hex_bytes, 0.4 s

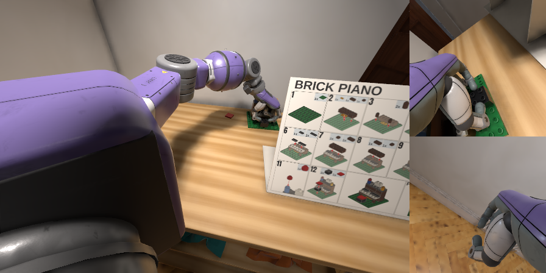R 527 65 -347, 1 100 0, 98 -1 -18, 7, tips 17 31 107, 18 63 108, 6 44 74, -10 40 66. L 248 365 528, -1 100 -1, -99 -1 15, 16, tips 18 -25 107, 18 -66 109, 6 -45 63, -10 -43 56. Base. Head 60 40. Camera 391, 0 64 77, 100 0 0

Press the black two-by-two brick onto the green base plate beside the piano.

800800800800800800EEA8008008008008008008008008008008008007FC7E38397EF816801FD8800800800800800800800800800800800800800800800800800
